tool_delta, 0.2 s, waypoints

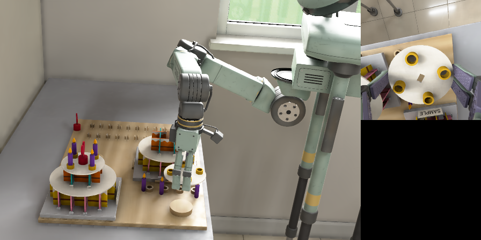R 61 670 1083, 0 100 0, -18 -1 -98, 108. Camera 1570, 3 43 90, 100 -7 0

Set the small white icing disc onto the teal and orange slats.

R486469482501500519499
